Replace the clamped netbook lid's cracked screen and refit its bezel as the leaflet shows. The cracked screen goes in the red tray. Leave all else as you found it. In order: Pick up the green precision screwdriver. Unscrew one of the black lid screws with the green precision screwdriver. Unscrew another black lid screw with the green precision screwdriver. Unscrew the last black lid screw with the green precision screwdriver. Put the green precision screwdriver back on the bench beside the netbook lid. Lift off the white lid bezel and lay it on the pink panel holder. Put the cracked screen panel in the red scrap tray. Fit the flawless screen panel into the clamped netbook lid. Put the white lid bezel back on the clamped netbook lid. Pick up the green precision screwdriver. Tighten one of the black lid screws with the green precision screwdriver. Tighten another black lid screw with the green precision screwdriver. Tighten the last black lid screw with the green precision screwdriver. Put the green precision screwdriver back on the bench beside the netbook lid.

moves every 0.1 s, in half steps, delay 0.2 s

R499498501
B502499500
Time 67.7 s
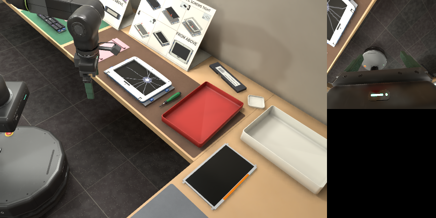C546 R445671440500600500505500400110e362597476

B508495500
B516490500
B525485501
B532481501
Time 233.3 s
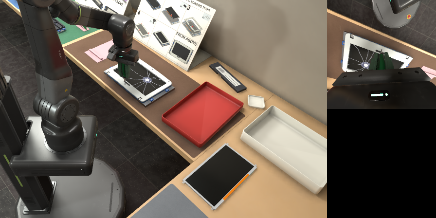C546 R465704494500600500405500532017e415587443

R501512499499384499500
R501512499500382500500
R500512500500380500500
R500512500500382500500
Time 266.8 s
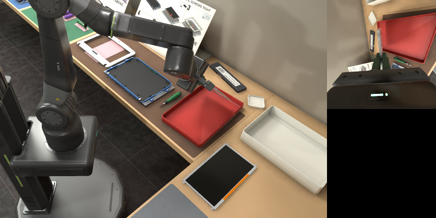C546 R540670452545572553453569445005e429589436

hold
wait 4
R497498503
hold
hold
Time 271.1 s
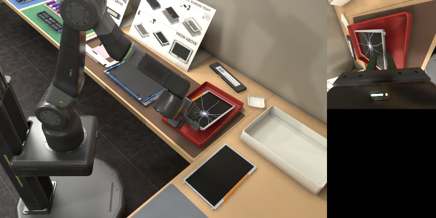C546 R533713443540580546447560441026e452595433

R490510493471500525500
R493504493480500516500
R495500494488500508500
R497498497
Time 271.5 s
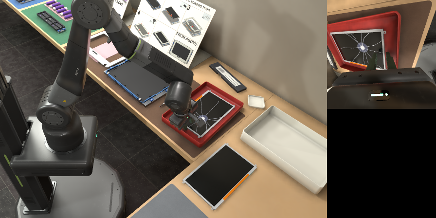C546 R531718441523594527438535430026e454596438

hold
hold
R499484501500500500540
R500470500500500500540
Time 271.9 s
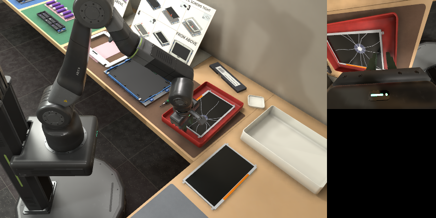C546 R531718440520595523437531429026e454596439

R507456493500492500540
R519448485497482503540
R539452471493466504530
R558466459491450505500
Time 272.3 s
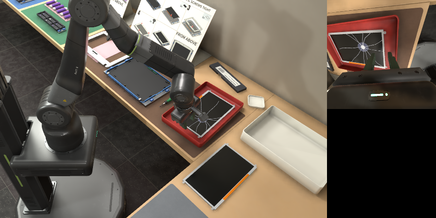C546 R532711439519595524440530426058e451595438

R575484446489438505500
R587496437486428502500
R591500433484424501500
R592500432483424500500
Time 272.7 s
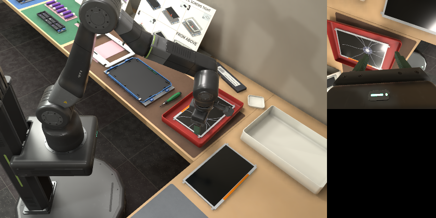C546 R544705431508597522468523408077e462600435

R594500433484424498500
R592500435485426495500
R585502444485430492500
R573504458489438491500
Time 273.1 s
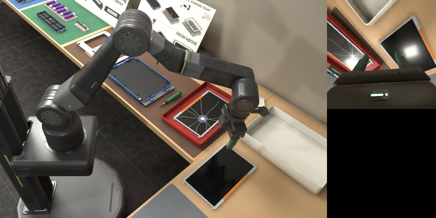C546 R568705414496599510532511406077e487619430

R553508486493456493500
R529512511495472494500
R510514531496486496500
R498516538
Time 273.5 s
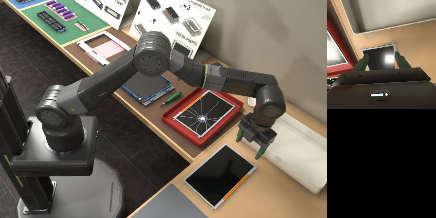C546 R581706407498600502565503424077e495628429

R493512531
R494506520
R497500511
R498498504
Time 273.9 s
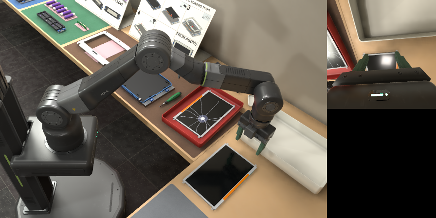C546 R582710413500600500570500429077e495628433

hold
hold
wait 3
R497510500
R497522500
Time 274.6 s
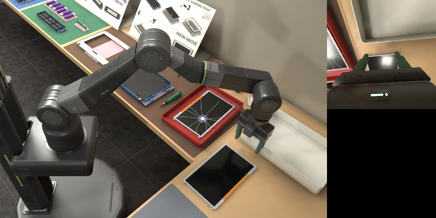C546 R582710415500600500570500429077e495627434

R499536499
R497544497
R493540496
R492526494
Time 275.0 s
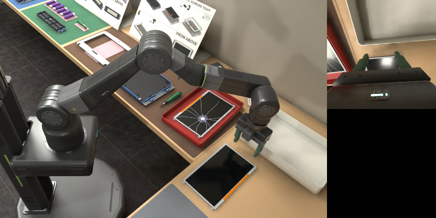C546 R582718414500600500570501428077e496630433

R486514488
R481504482
R475498479
R474498478
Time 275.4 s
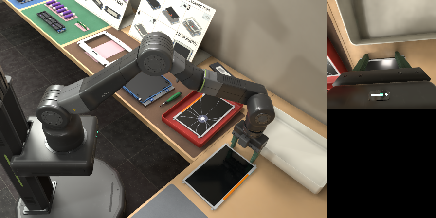C546 R580722412500600500570501429077e496630432

R477500478
R481498482
R486498488
R492498494
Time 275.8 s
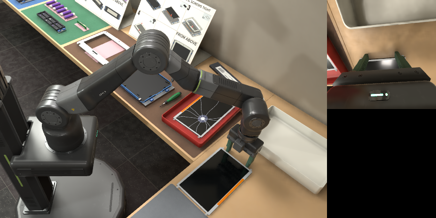C546 R575722407500600500570500429077e493626430

hold
hold
R493500496
R486500488
R478498480
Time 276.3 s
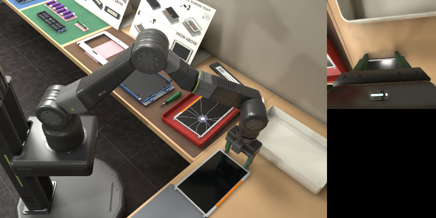C546 R574722406500600500570500429077e492625429

R471498472
R467498468
R464498468
R464498468
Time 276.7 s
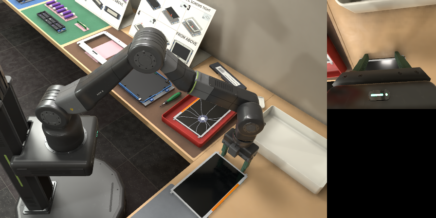C546 R569722401500600500570500429077e489622426

R464498468
R464500465
R464498465
R464498468
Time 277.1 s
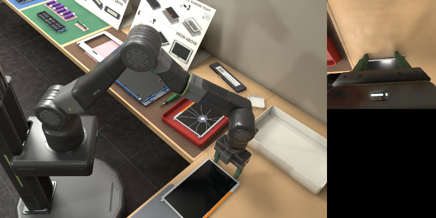C546 R562722395500600501570500429077e486619424

R467498471
R472498474
R477498478
R483492488
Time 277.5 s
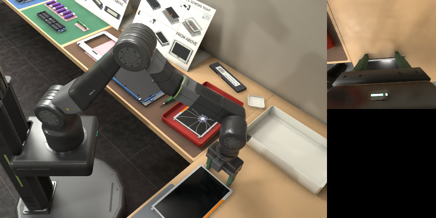C546 R555722387500600501570500429077e482616420

R490484493
R495474489500510500500
R495468480500526500500
R493472460500550500500
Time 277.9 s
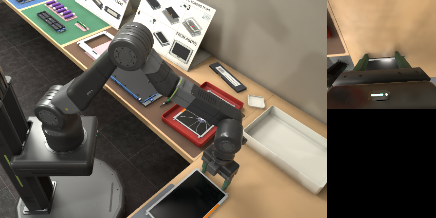C546 R551721384500600501570500429077e480614419

R490480440499570501500
R486486427499584501500
R485488423500590500500
R484488422499592499500
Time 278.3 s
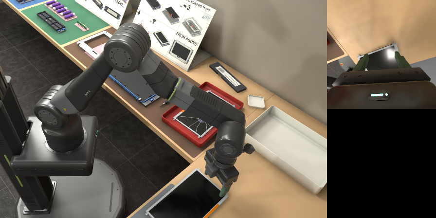C546 R550715373499600500532500405077e478614413

R484488422500590500500
R485488426500588500500
R485490432500582500500
R489490450499560499500
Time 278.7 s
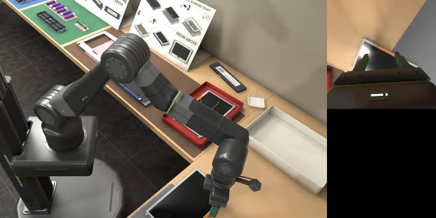C546 R546712355500600501463501407077e478617404

R491492470499538501500
R496496487499518501500
hold
hold
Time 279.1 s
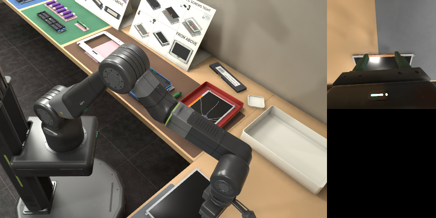C546 R545711345500600500430500428077e478619400

hold
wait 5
R497496503
hold
hold
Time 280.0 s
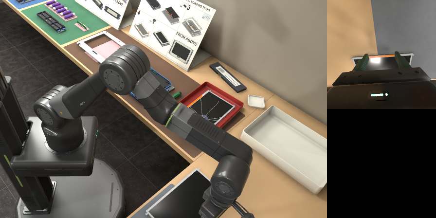C546 R545711345500600500429500430077e478619400

hold
R500510503500500500533
R498522504
R497534503500502500500
R496540504
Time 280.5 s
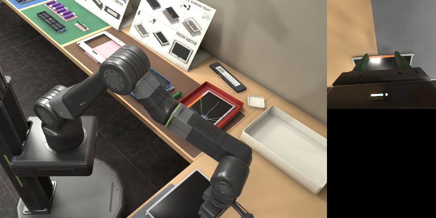C546 R545713345500600500429500430077e478619400

R494534505
R493524510
R487512515
R481504518
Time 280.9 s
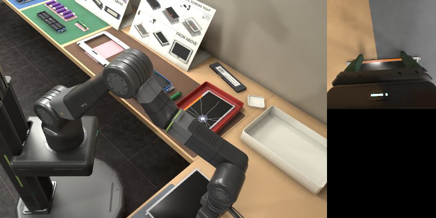C546 R544721346500600500428500430110e480621399

R477500522
R474498528
R472496529
R472498529
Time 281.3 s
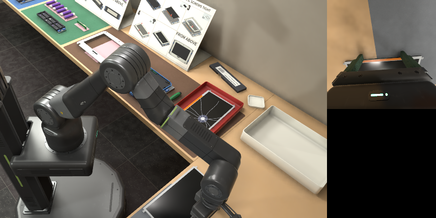C546 R539722351500600500428500430110e477617402

R472498529
R472498529
R477496522
R483494516
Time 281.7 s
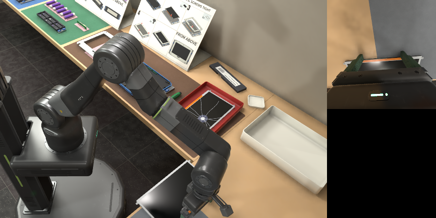C546 R534722357500600500428500430110e473612405

R491490508
R497486503
R499484501
R499486501
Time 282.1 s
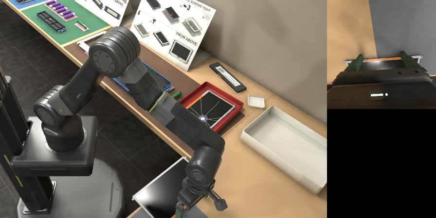C546 R531720359500600500428500430110e471610407

R499490501
hold
hold
hold
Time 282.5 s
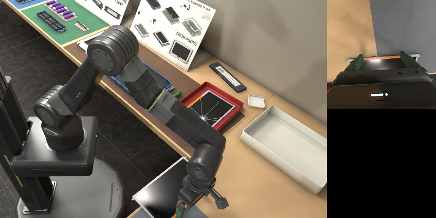C546 R531718359500600500428500430110e470610407

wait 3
R493496507497494503460
R487494512494486505460
R478490518488476511460
R471486525481464515460
R462482533474454519475
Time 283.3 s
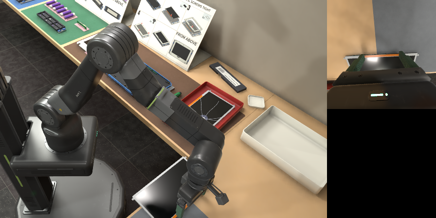C546 R529717361495600495436493423080e469608410

R455478537467444520500
R454480541466438519500
R455484543466438519500
R456490541465438522500
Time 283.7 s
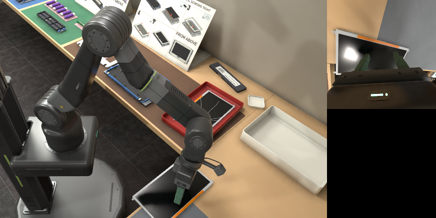C546 R520714369488594469475467409055e463602421

R458496540465438522500
R461500540466442519500
R463502540468444516500
R469502534470452512500
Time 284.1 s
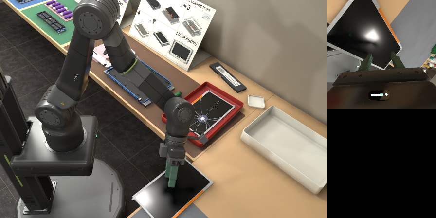C546 R511713378496580440524443421055e456597431

R475502526474462508500
R485502517484474504500
R491502511491484503500
R494500505496492501500
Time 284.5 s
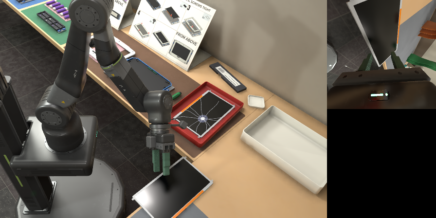C546 R506713384511568427549433444055e453596434

hold
hold
hold
hold
hold
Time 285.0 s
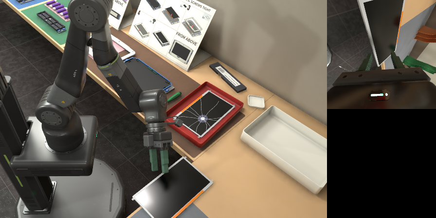C546 R505713385513567427551432447055e453596434

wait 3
R499500499
hold
R500500500
R500500500
hold
hold
R499508499
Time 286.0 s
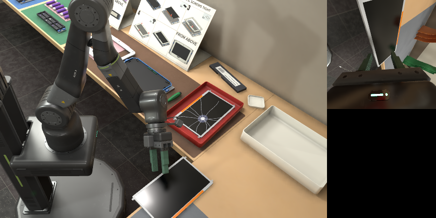C546 R505713384513567427551432447055e454596434

R502518496
R509526489
R516530482
R518528481
R516524485
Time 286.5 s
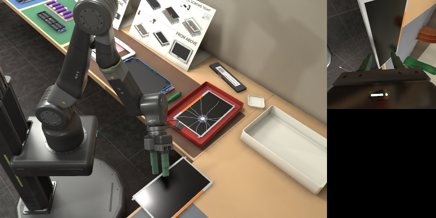C546 R507718383513567427551432447055e460599431

R513514488499500499500
R510506488
R507500490
R507494493
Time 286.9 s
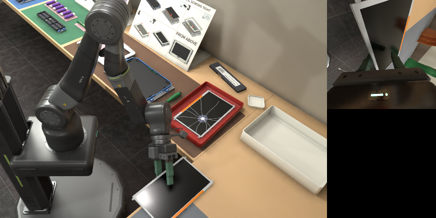C546 R510723379513566426551432448055e465602428

R504482496
R503468494
R504450493
R509436489
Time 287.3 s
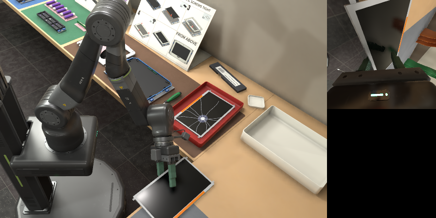C546 R512720377513566426551432448055e463601428

R513432485
R518436481
R518448481
R515464486
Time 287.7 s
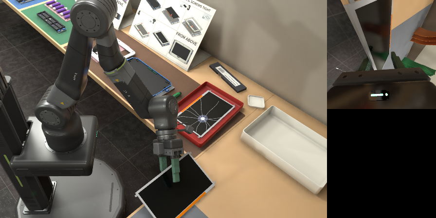C546 R515707374513566426551432448055e453596430

R507480493
hold
hold
hold
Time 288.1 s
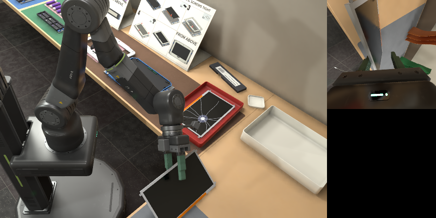C546 R517700372513566426551432447055e450595430

R499500501500500500460
R500498500500500500460
R500498500500500500460
hold
R497500500500500500460
R497500500500500500468
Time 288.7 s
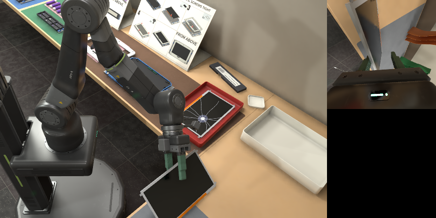C546 R518700372513566426551432447043e451595430

R499498501
hold
hold
hold
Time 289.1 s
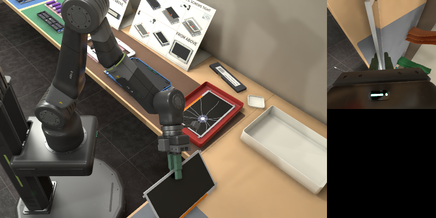C546 R517700372513566426551432447015e451595430

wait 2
R499494501
R499486501
R499476501
R497468506500502500500
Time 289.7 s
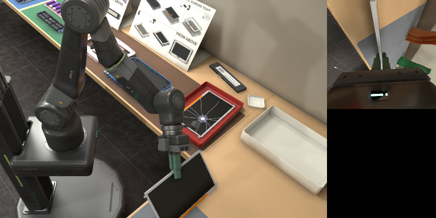C546 R517700372513567426551432447005e450595430

R497462520500506500500
R495458535500512500500
R491460555503518500500
R489462573506522500500
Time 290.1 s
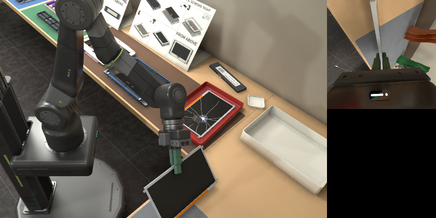C546 R517693375510567426549432445005e445593433

R486468593507528502500
R483476607507534502500
R482482618507538502500
R482484624508540500500
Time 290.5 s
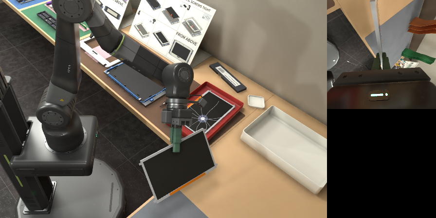C546 R515685392496570429538436434005e443592440

R484484625510540499500
R481482625510540499500
R477486624508542500500
R470488622508542500500
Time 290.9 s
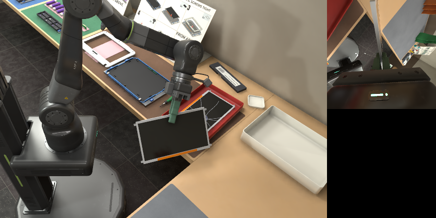C546 R511682420476575438516441421005e446594448

R463492621510540499500
R456494619510540499500
R449496617508542500500
R442498616508542500500
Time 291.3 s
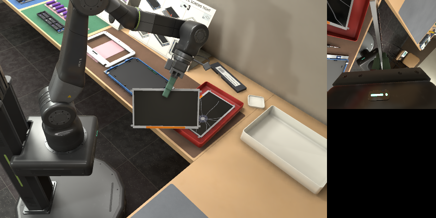C546 R504680447459579454491446416005e447595454

R437500614508542500500
R437500614510544502500
R439502613511542500500
R442504607510540499500
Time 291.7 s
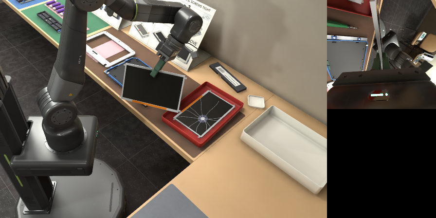C546 R491679473448581474465452420005e443594458

R448508596507536499500
R457516582507530499500
R466520563504524499500
R476522545504520499500
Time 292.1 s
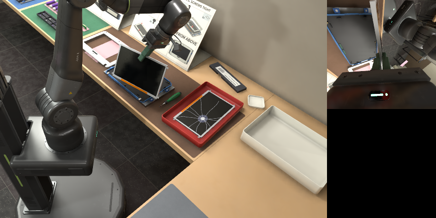C546 R480681496444583495443457430005e438593459

R487522526503512500500
R494520511500506500500
R497516503
R499510499
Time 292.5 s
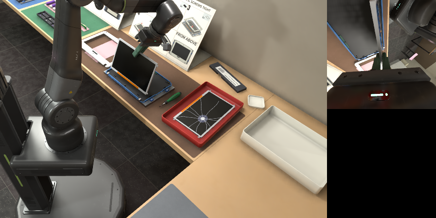C546 R475686505444583503435459436005e437593460

R499504499
hold
hold
hold
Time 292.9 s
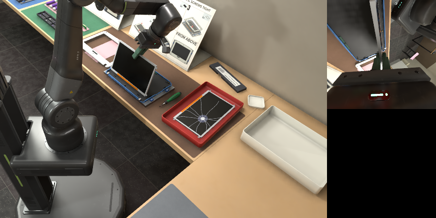C546 R475688506444583504435459436005e438594461

hold
R499498496
hold
R499498496
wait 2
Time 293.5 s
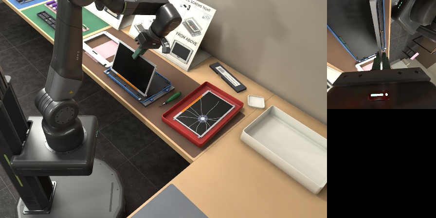C546 R475689505444583504435459436005e438593461

hold
R499500499
R499504499
R499510499501500501500
R499512499
R499508499
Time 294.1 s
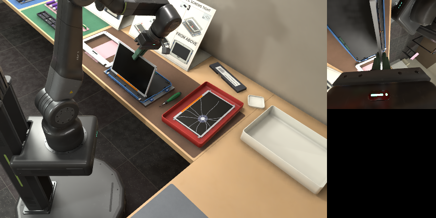C546 R475690505444583504435459436005e438594461

R499506499
hold
hold
hold
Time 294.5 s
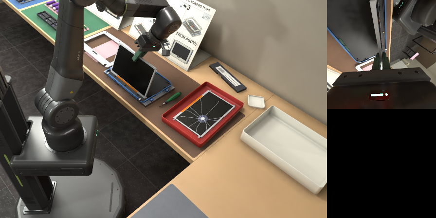C546 R475691505444583504435459436005e439594462

R499498499500500500500
hold
hold
hold
R499498499500500500535
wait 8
